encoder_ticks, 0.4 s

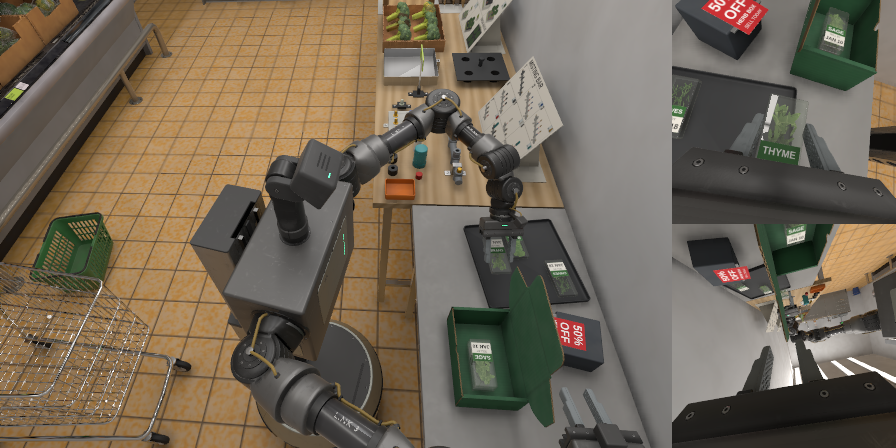R joints 105 23 -103 42 -65 83 32, 647 -153 1175, -21 92 -34, -98 -22 0, 32. L joints 101 58 -106 106 -48 18 -109, 543 272 964, 17 -56 -81, -96 -28 0, 55. Torso joints 706. Base. Camera 319 -451 1961, -22 57 -79, 96 29 -5
3245,2314,879,2529,1310,2993,2415,32,3200,2702,841,3249,1497,2254,804,55,706,0,0,2048

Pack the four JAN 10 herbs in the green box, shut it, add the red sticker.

3241,2315,880,2529,1310,2990,2412,32,3192,2649,880,3400,1509,2146,963,51,709,0,0,2048
